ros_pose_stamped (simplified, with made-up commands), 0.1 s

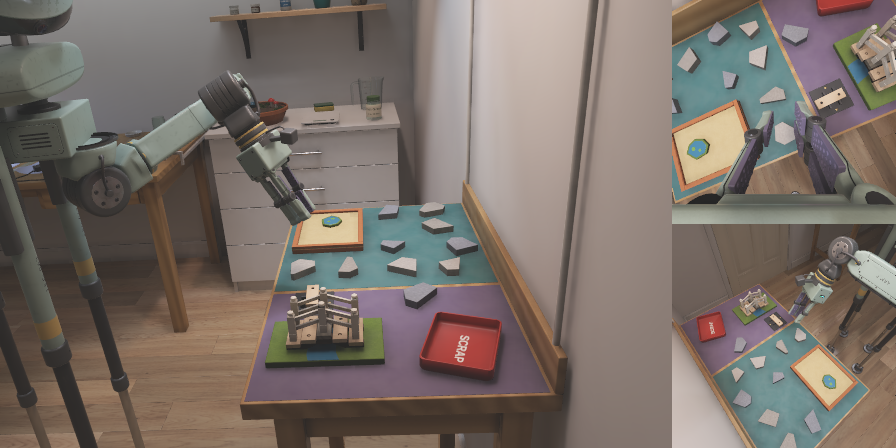R 648 -227 144, 47 -19 -86, -56 -82 -12, 26. Base. Camera 594 -1176 517, 11 91 -40, 99 -15 -7
pose: {position: {x: 0.6481, y: -0.2268, z: 0.1440}, orientation: {x: 0.918, y: -0.300, z: 0.260, w: 0.021}}
gripper: {position: 0.0265}
base: {forward: 0.0000, left: 0.0000, turn_left: 0.000}

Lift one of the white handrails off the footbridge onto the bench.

pose: {position: {x: 0.6436, y: -0.2789, z: 0.1449}, orientation: {x: 0.916, y: -0.270, z: 0.297, w: 0.026}}
base: {forward: -0.0002, left: 0.0003, turn_left: 0.000}
